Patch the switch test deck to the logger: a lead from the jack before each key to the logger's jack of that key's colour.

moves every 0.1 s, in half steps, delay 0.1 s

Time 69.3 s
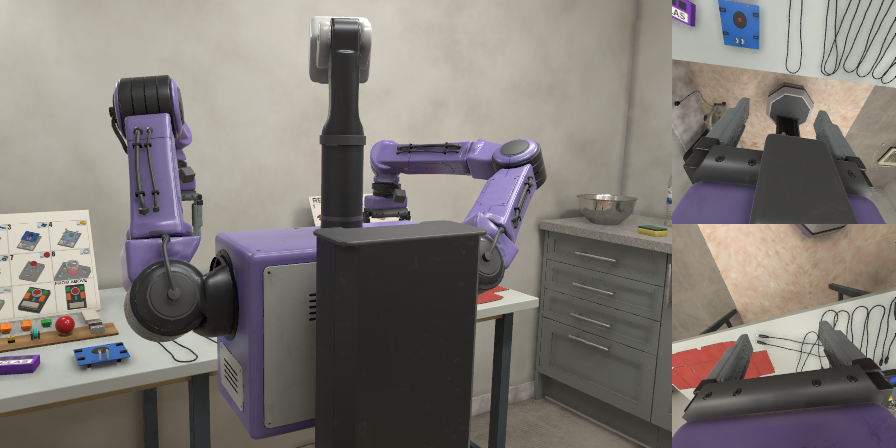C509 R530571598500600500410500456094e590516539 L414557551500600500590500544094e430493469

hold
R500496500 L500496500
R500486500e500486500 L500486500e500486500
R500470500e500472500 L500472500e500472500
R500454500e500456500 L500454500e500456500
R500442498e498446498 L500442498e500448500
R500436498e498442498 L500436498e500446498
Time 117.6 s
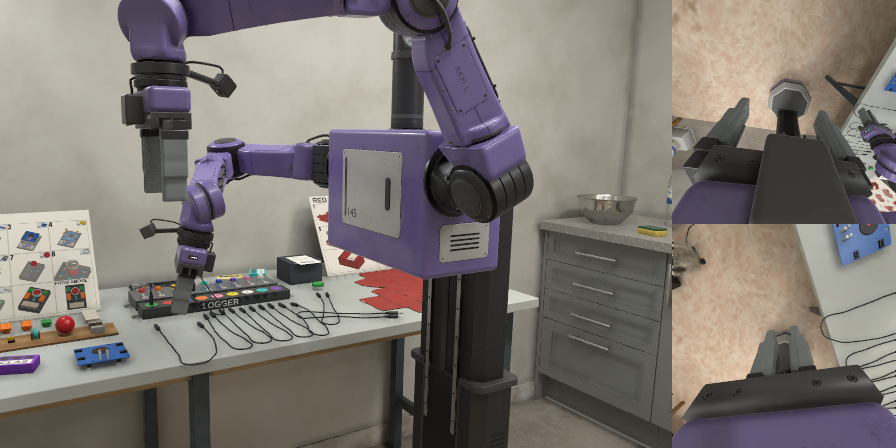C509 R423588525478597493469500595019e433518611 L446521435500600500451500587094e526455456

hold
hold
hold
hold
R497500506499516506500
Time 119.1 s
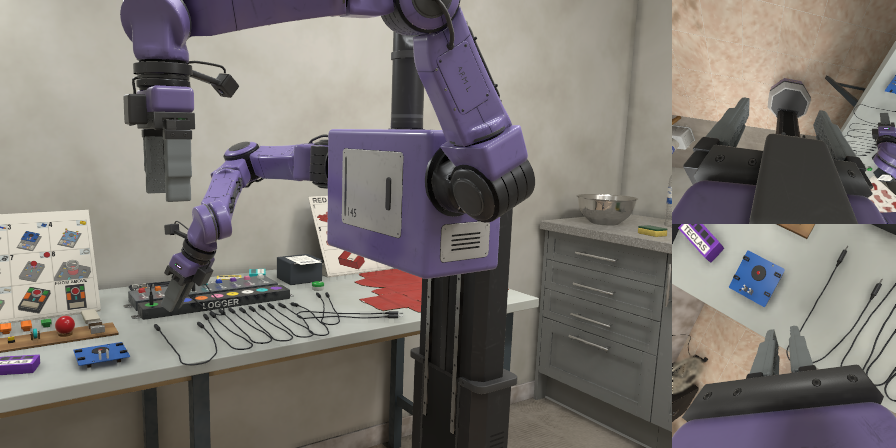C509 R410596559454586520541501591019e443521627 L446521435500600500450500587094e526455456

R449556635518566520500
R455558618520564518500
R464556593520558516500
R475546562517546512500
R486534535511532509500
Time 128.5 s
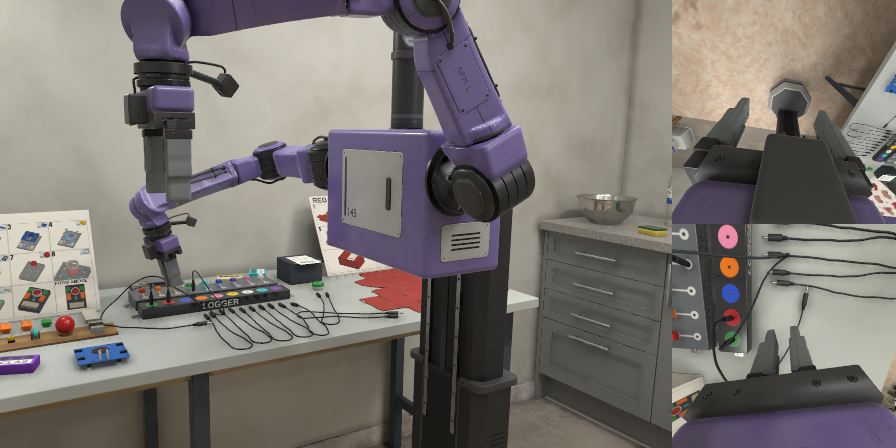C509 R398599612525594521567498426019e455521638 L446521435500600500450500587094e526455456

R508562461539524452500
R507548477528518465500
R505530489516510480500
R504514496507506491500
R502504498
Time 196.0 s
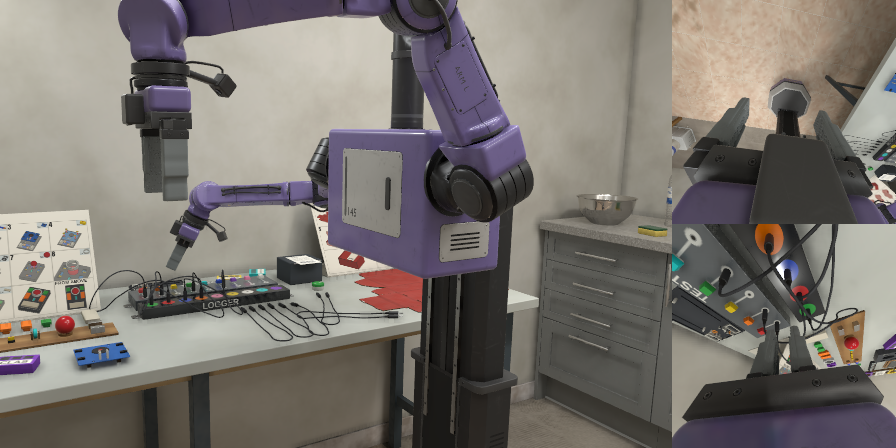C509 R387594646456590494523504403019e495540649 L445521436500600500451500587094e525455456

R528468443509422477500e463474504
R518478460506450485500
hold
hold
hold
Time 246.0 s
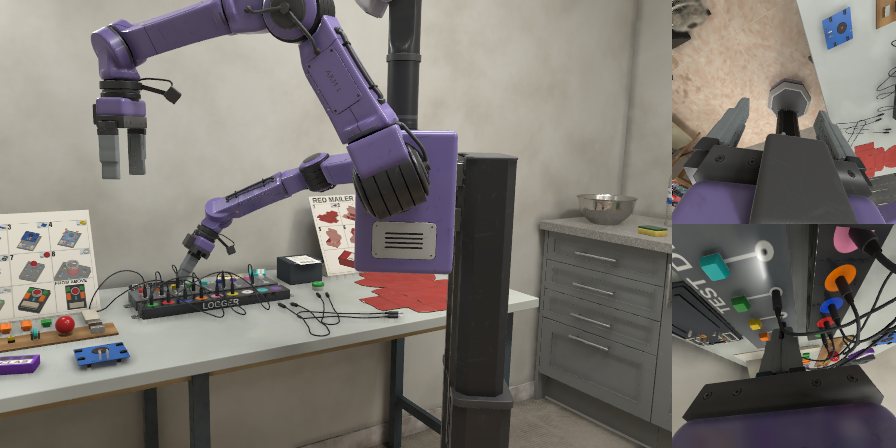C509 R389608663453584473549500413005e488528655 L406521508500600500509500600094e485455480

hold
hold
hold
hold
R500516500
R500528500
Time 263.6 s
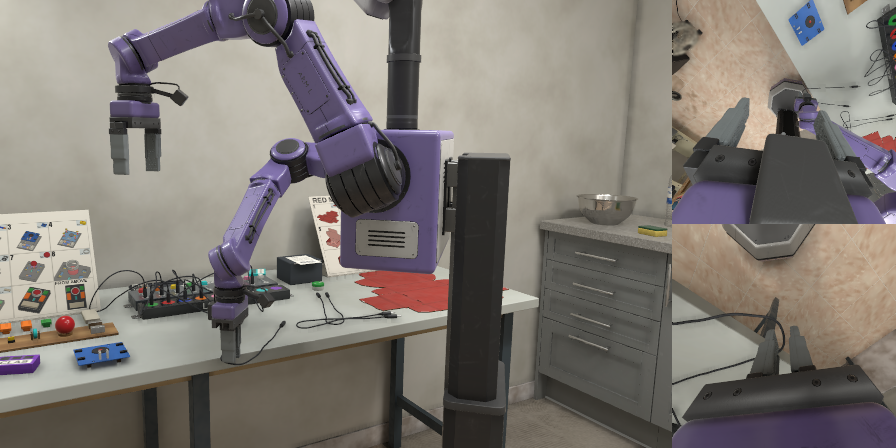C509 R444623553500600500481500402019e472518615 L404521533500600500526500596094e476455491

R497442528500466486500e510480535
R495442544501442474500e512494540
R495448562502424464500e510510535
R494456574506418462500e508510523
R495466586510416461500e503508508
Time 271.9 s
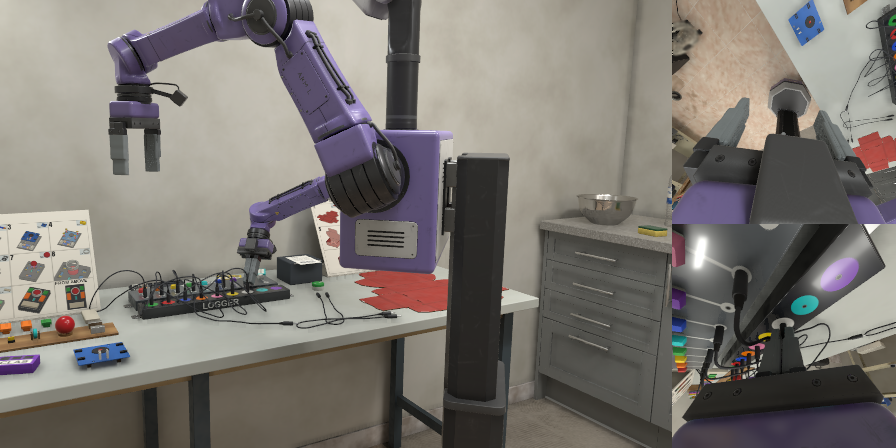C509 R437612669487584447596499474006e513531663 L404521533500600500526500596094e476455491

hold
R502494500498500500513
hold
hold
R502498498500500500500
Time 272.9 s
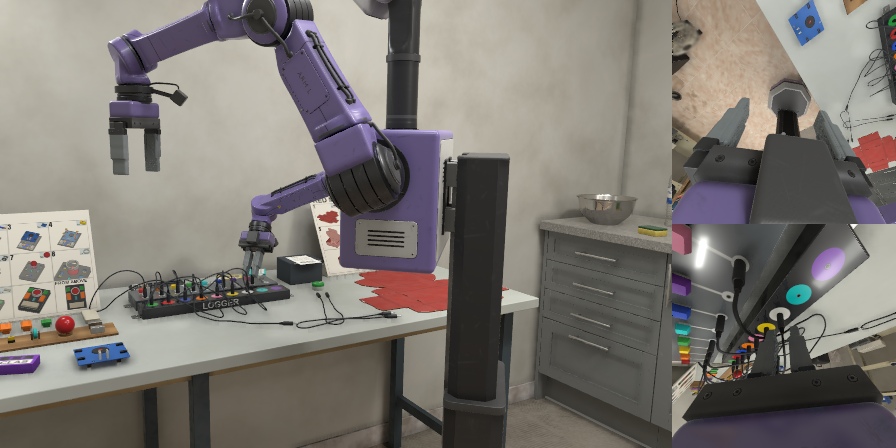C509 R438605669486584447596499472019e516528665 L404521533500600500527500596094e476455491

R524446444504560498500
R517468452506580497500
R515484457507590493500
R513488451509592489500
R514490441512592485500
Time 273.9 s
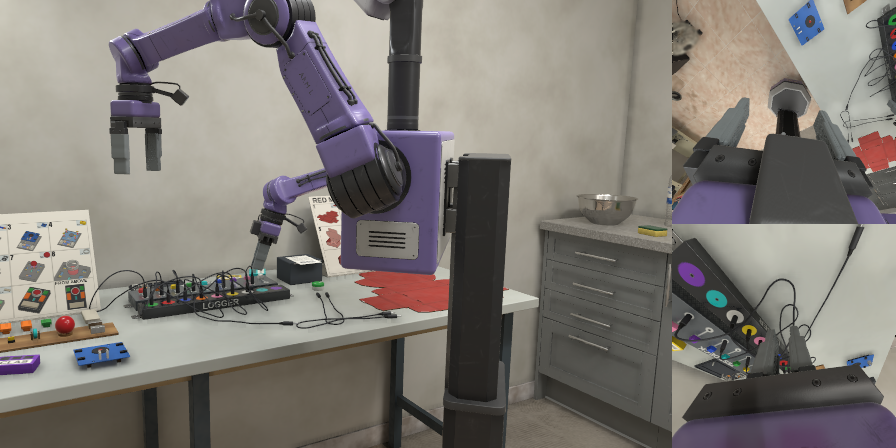C509 R447595642475597494519498402019e540519671 L404521533500600500526500596094e476456491

R524536392509532415500
R525546400506520408500e308496419
R522550414502510406500e320518398
R518554430500504409500e340544384
R512554445497502417500e365556377
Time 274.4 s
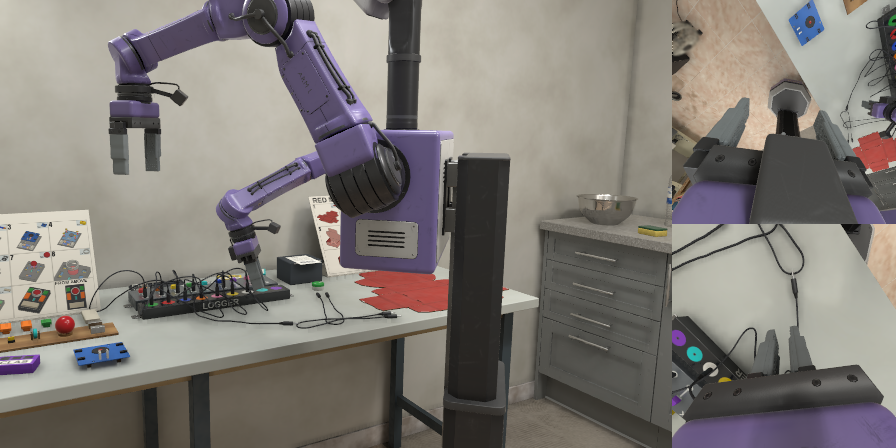C509 R452603621536593500498501400019e503515659 L404521533500600500526500596094e476455491

R508546461497500433500e400562388
R505534476497500451500e435556412
R502520486499500472500
hold
R502504498500500496500
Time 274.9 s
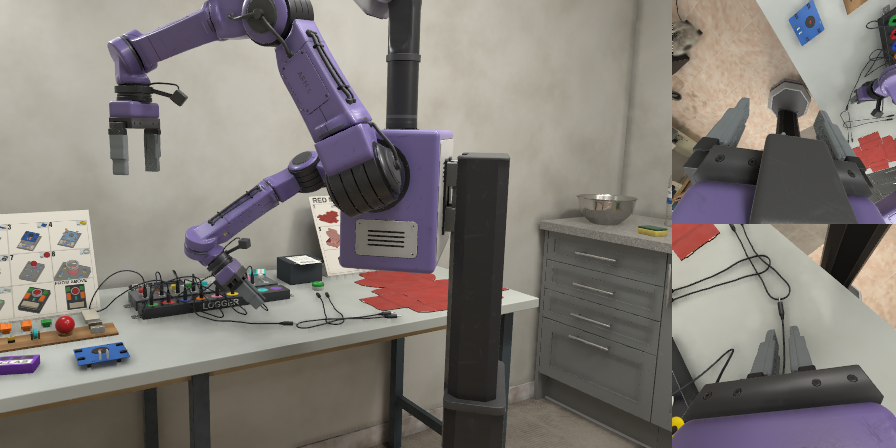C509 R453611615570571499498500400019e483527638 L404521533500600500527500596094e476455491

hold
hold
hold
R516508502499500488500
R534516504501498476500
R548524503500498464500
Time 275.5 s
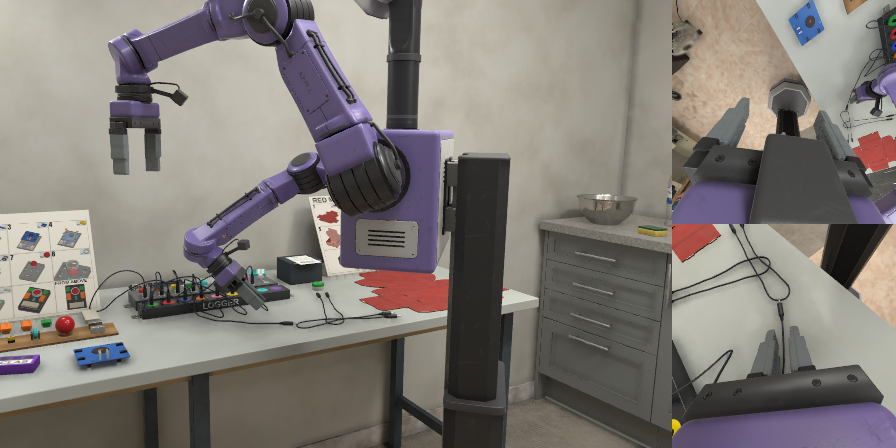C509 R453612615571570499498500400019e482528636 L404521533500600500526500596094e476455491

R550526503500498464500
R548534501499498474500
R544540501
R538540502
R528532501
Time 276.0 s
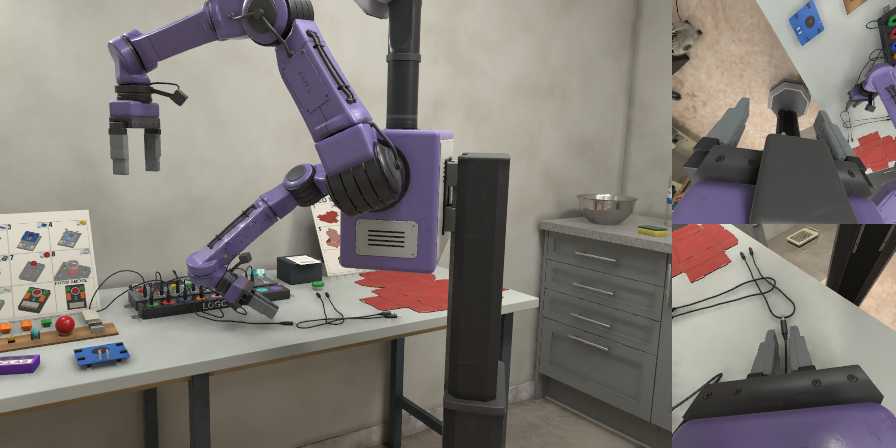C509 R463618615585553499500500400019e480536631 L404521533500600500526500596094e476455491

hold
R506508499
hold
hold
hold
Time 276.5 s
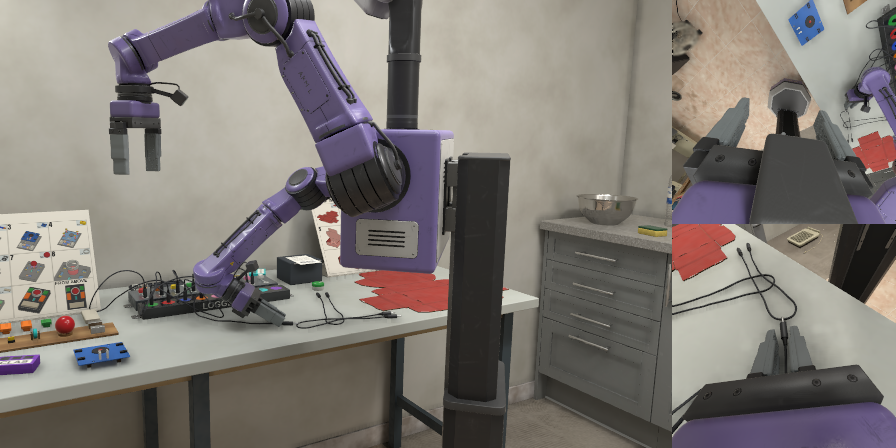C509 R467622615585553500500500400019e481537632 L404521533500600500526500596094e476455491

R500500500500500500481
hold
hold
hold
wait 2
R490492501501500510500e508490519
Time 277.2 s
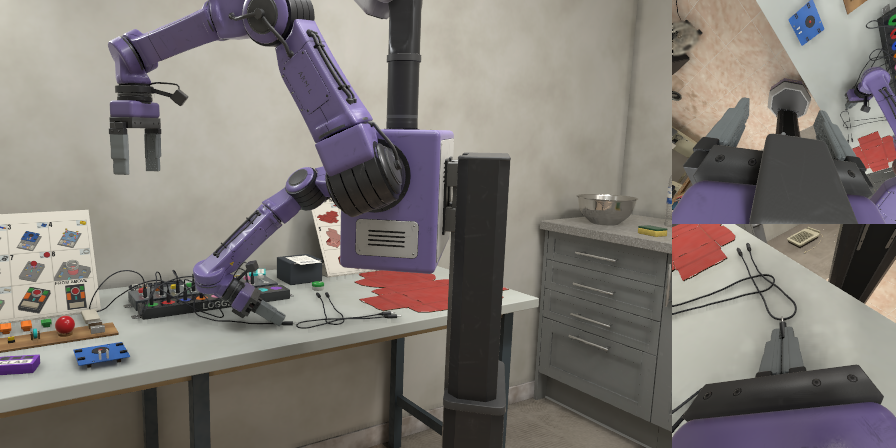C509 R467622615585553500500500400005e481538632 L404521533500600500526500596094e476455491

R482482502501500524500
R475456507501500546500
R476428514499496562500
R479398526496494570500e591388623
R483380540497492568500e612402615
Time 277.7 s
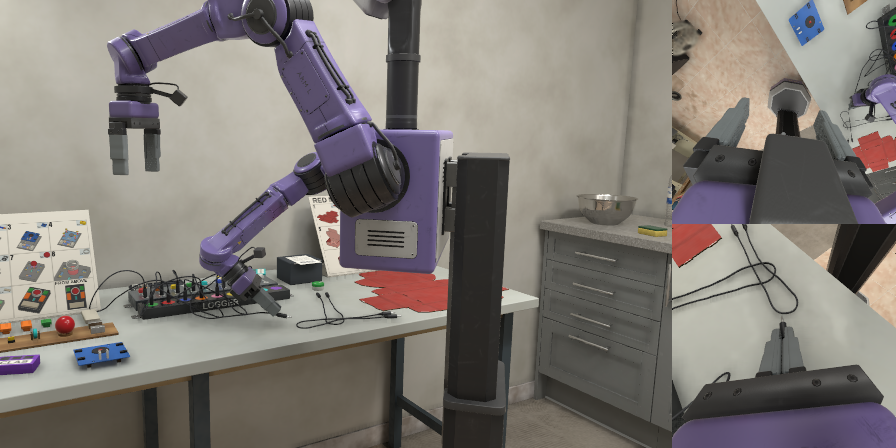C509 R463615617568574501501501400005e486528643 L404521533500600500526500596094e476455491

R484374559497490562500
R484376575496490556500
R480384592496488552500
R478394606495486548500e633480555
R475408620495486546500e624502542
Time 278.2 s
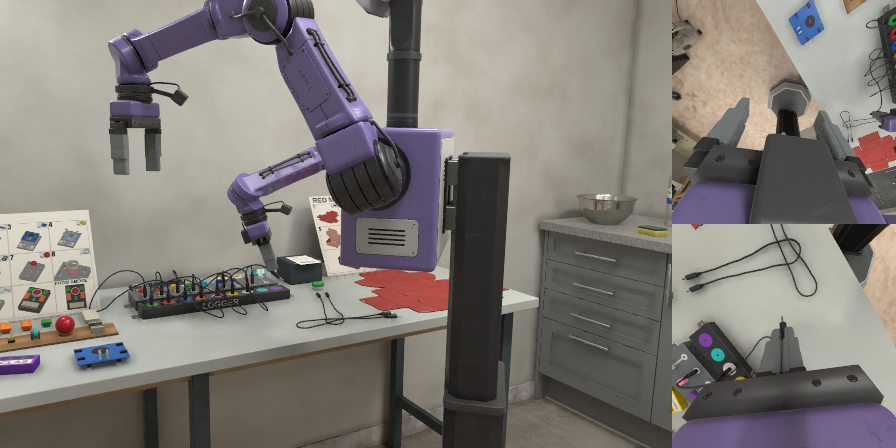C509 R459589631529596502508499400005e512511664 L404521533500600500527500596094e476455491

R473422632495486542500
R472438642495484542500
R470452646496484540500
R470470650493482542500
R469488652491480541500
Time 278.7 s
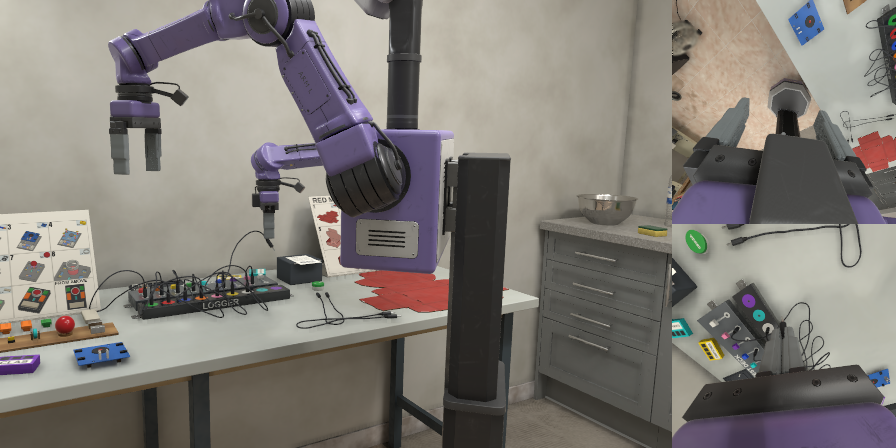C509 R453574659498600499519499402005e536512670 L404521533500600500526500596094e476455491

R470512650489478541500
R472534644489476541500
R475562632487472543500
R481586615485470543500
R490612587483468540500
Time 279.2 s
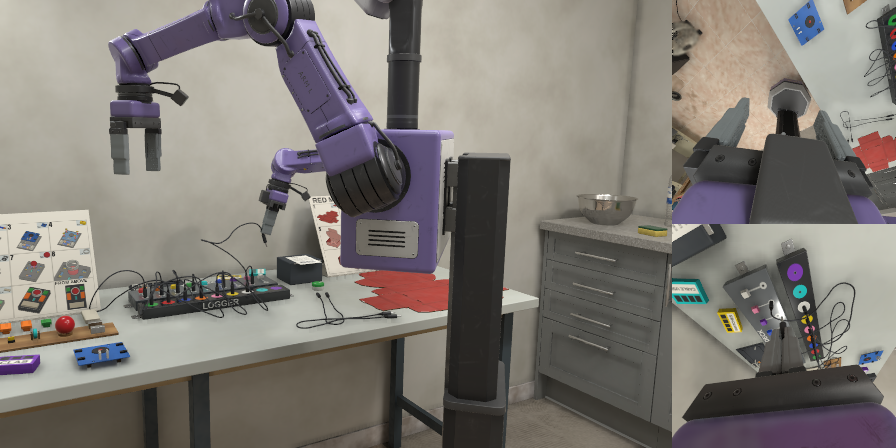C509 R447579689470595486537498407005e543516671 L404521533500600500526500596094e476455491

R495628562484470534500
R500626536489472527500e451546493
R500610516492478519500e453550491
R504574498495486511500
R506540487
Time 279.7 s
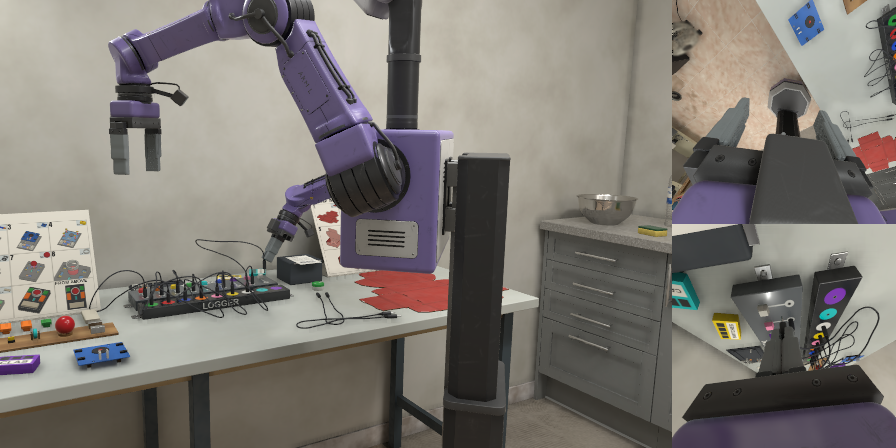C509 R447603700456585470555499417005e534523670 L404521533500600500527500596094e476455491

R508512481
R510502479
R508504485
R505510490
R500516496
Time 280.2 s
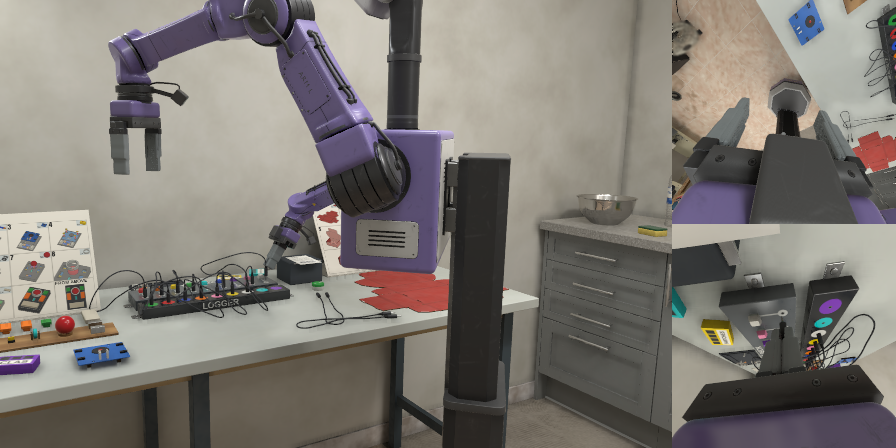C509 R448606697455584469556500417005e535525670 L404521533500600500526500596094e476455491

R500520498
R500516500
hold
hold
hold
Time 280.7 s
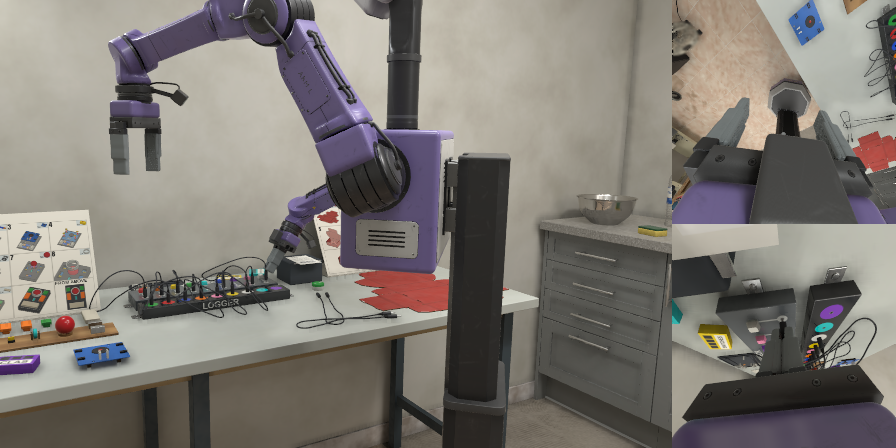C509 R448609697455584469556500417005e534526670 L404521533500600500526500596094e476455491

hold
R500516500
R500528500
R500536500
R500540500
R500534500
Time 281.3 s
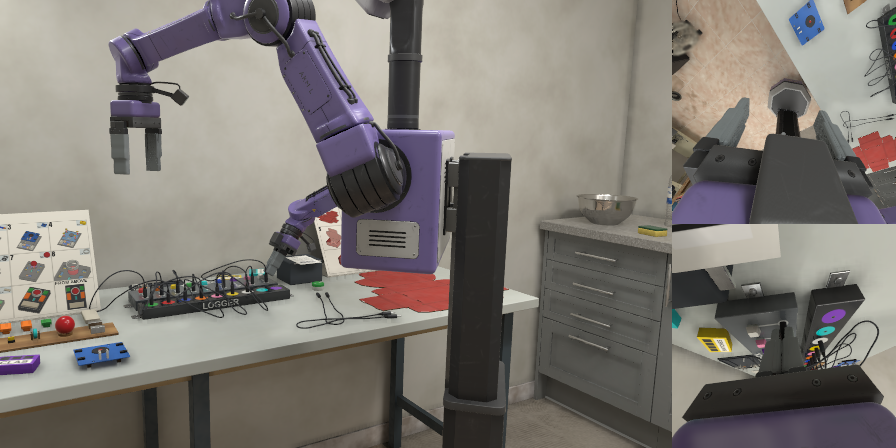C509 R448611697454583468556500417005e533527670 L405521533500600500527500596094e476455491

R500532500
R500516500
R500500500
R500498500
hold
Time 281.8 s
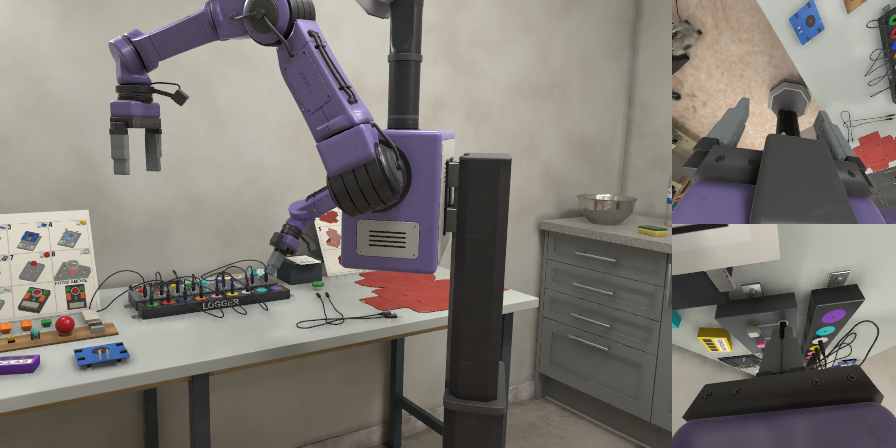C509 R448611697454583468556500417005e533527670 L404521533500600500526500596094e476455491

R500498498
hold
hold
hold
R500498498500500500514
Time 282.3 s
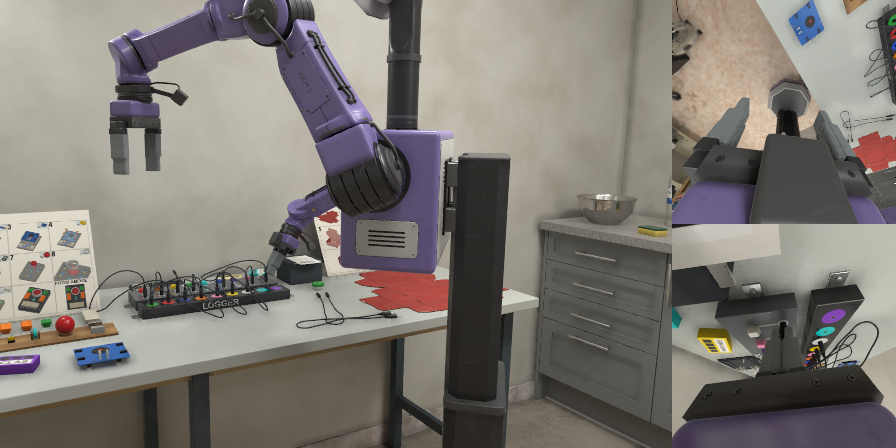C509 R448611697455584469557500418005e533527670 L404521533500600500526500596094e476455491

hold
hold
hold
R504488500
R512466499
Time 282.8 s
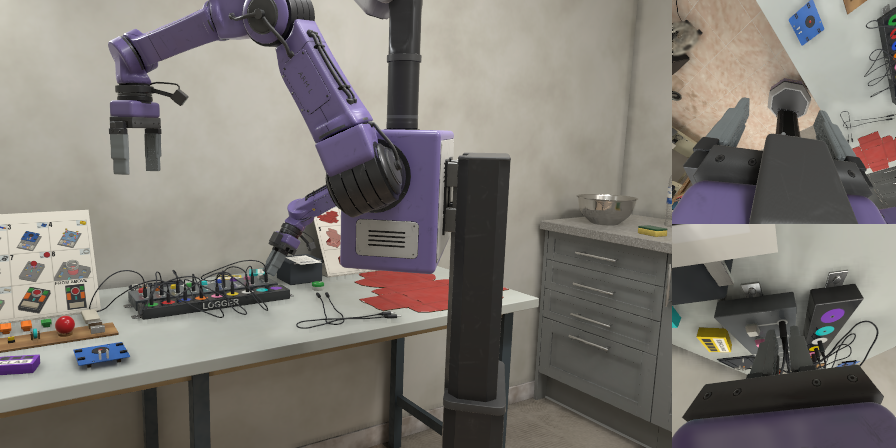C509 R448611696455584469556500417019e534527670 L404521533500600500526500596094e476455491

R526440485502488496500
R541420454509468489500
R551414419514448483500
R554424389518440482500
R553442369520438482500
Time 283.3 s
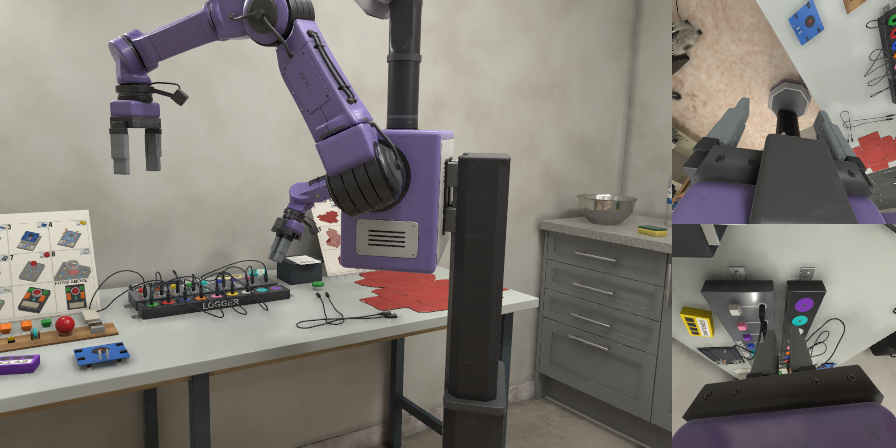C509 R455598688466588466570500429019e543522671 L404521533500600500526500596094e476455491

R550460357520442484500
R547474348519444488500
R547484346519446490500
R545494344519448492500
R543504344521450492500
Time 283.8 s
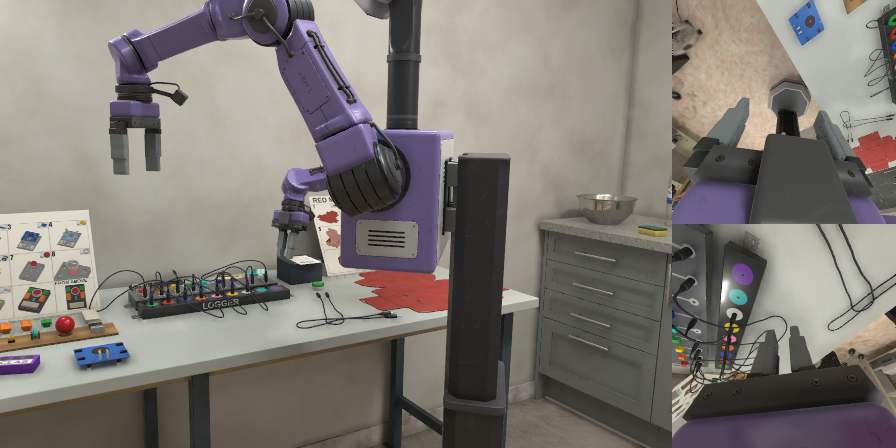C509 R465591658488595471593500463019e553520670 L404521533500600500526500596094e476455491

R541514344521450494500
R539522345521448496500
R539534349521446496500
R536544355522444498500e417508503 Le498500500
R534556369522446500500
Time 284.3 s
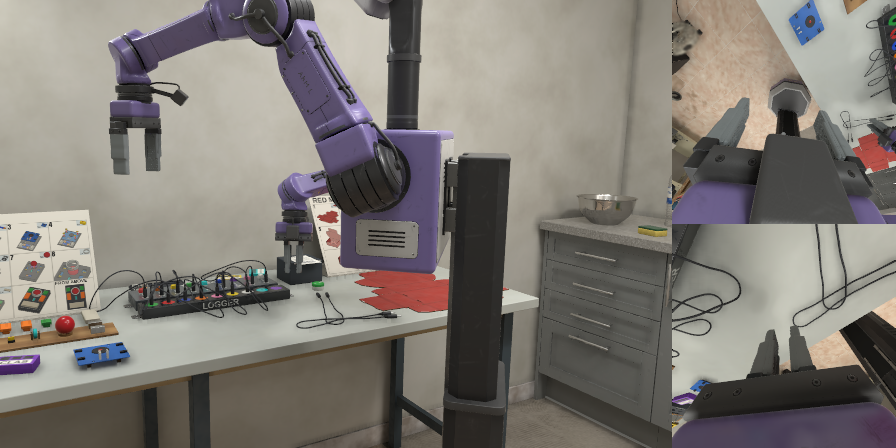C509 R473595626500599484600500499019e548519671 L404521533500600500526500596094e476455491

R528564388522446504500
R521560418518454504500
R514548447513464506500
R509530471508478503500
R505516489
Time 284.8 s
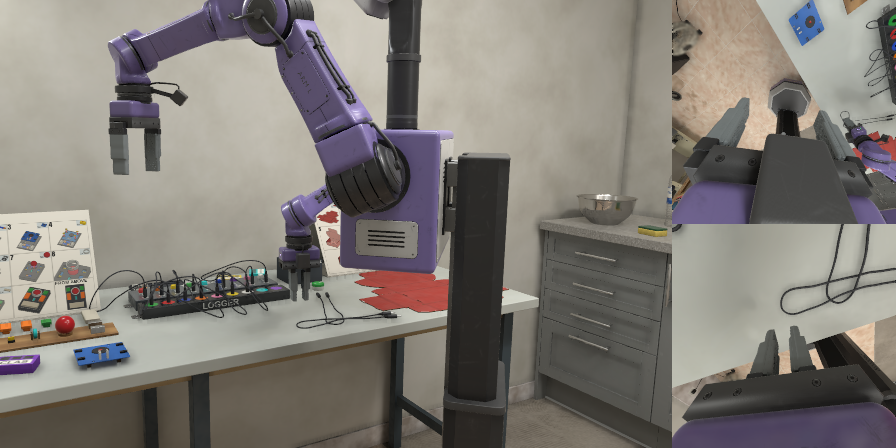C509 R478606607501600499595500532019e529523669 L404521533500600500526500596094e476455491

hold
hold
hold
R497526510500492500506
R494550521500484500500
R493572529500478500500
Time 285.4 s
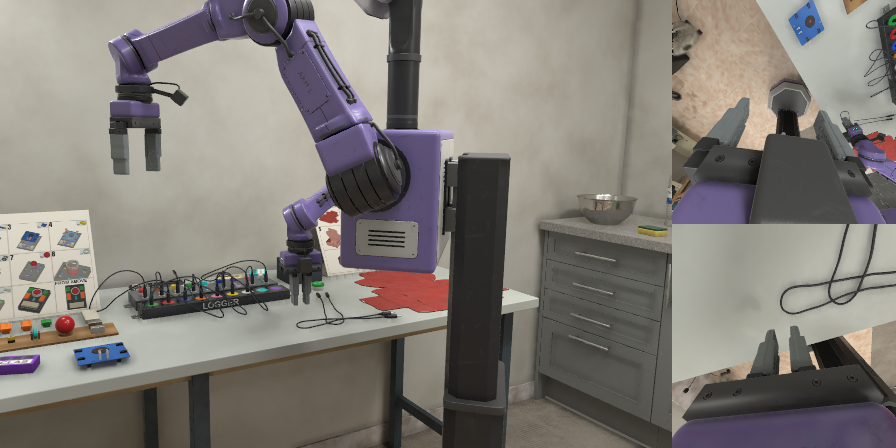C509 R479608606500600500593500536019e527524669 L404521533500600500526500596094e476455491

R493574531500476500500
R494566521
R497552512e492522495
R500534504
R500522500
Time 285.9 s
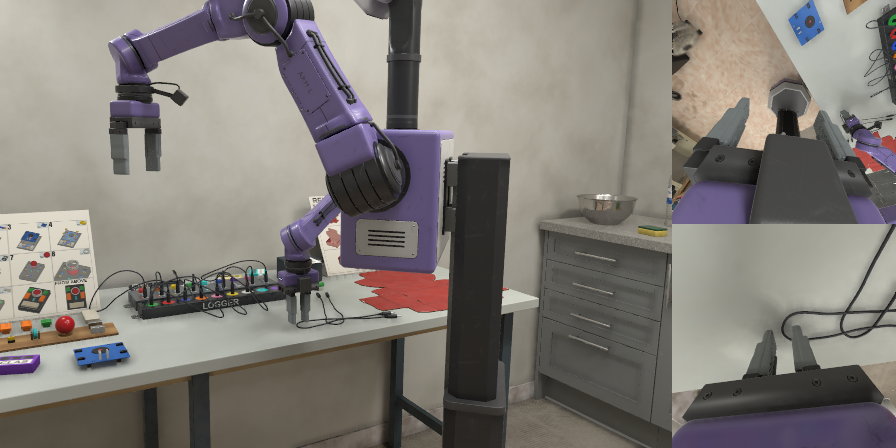C509 R477622612501600500588499548025e525528668 L404521533500600500526500596094e476455491

hold
R500506500500500502475
hold
hold
hold
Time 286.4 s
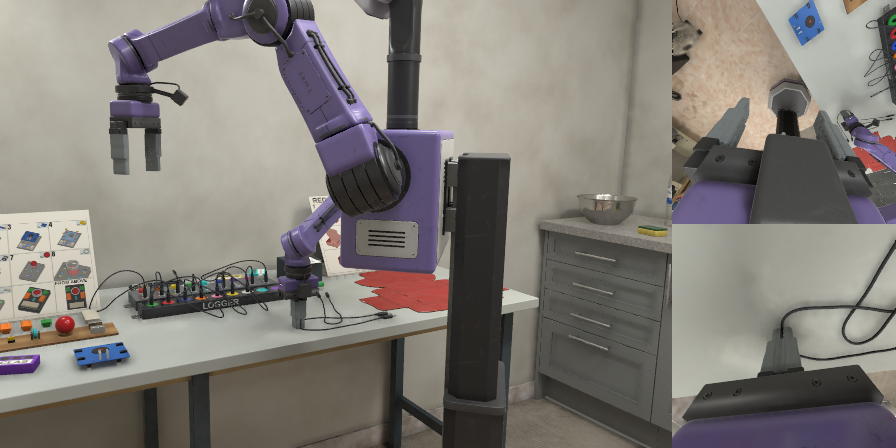C509 R477625612500600500588500548002e525529668 L404521533500600500526500596094e476455491

R502498500
R502478500
R504452500
R506416503
R510392503
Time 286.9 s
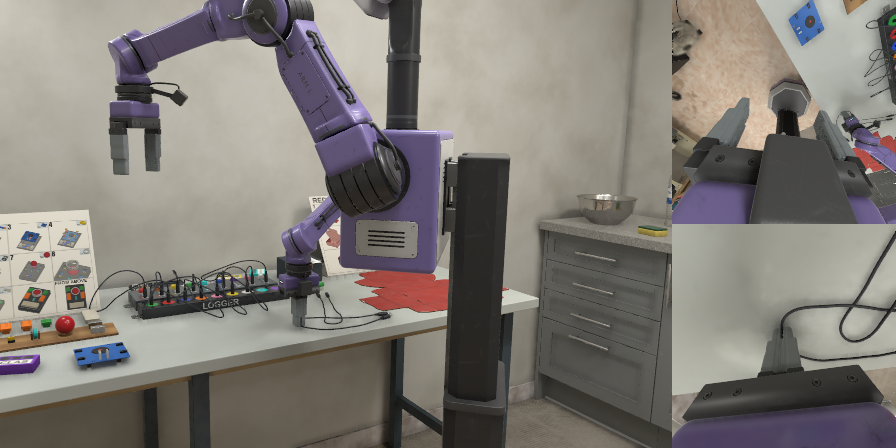C509 R477622612500600500588500548002e526528668 L404521533500600500526500596094e476455491

R512368503
R514354504
R513344507e558464506
R513342509502496498500e552470504
R509340513502486498500
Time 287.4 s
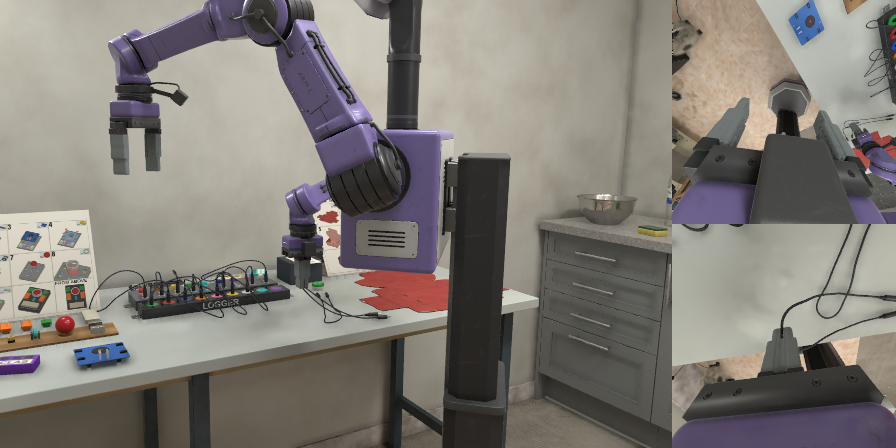C509 R480596613499600500588501548002e537519671 L404521533500600500526500596094e476455491

R498342516502472498500
R475348525500462498500
R456356533500454498500
R455360543500448498500
R468364551500440498500
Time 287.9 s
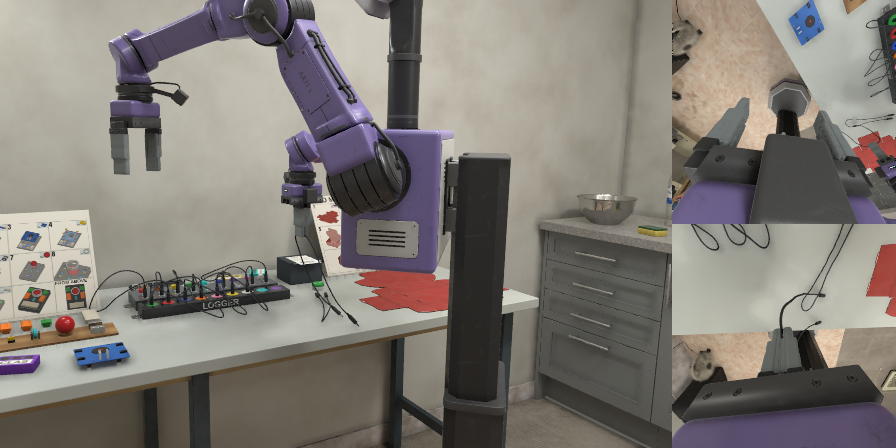C509 R478563617500600500577500563002e542513671 L404521533500600500526500596094e476455491

R482382570500430500500
R490410587500422500500
R487454601502426500500
R481490604504436502500
R476514594506454505500
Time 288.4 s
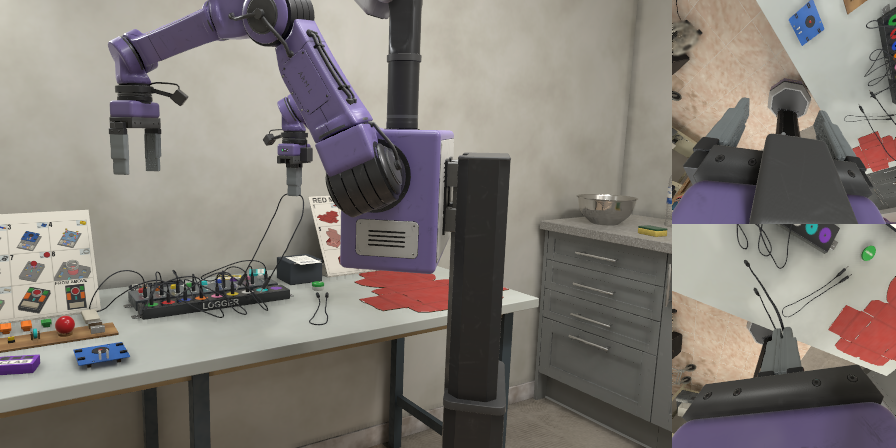C509 R473541632500600500538500593002e544509670 L404521533500600500526500596094e476455491

R476520576507468507500
R483514544505482507500
R492506521
hold
R500500500
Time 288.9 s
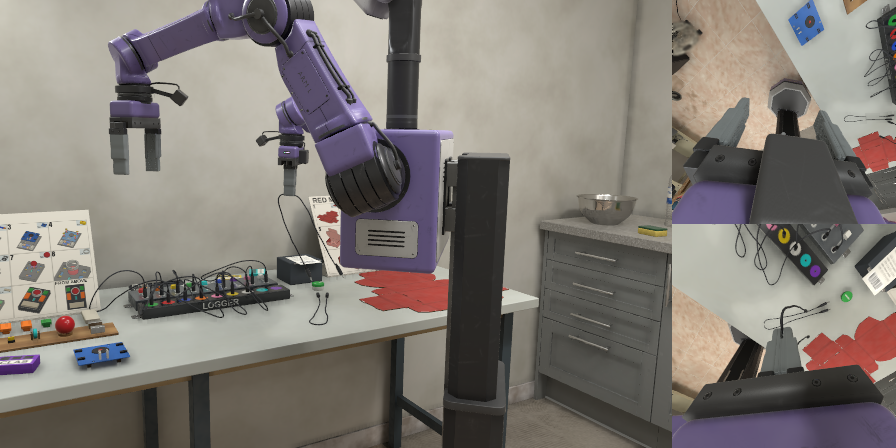C509 R469544646496600503515498599002e547512670 L404521533500600500526500596094e476455491

hold
hold
hold
R496520483
R488542464
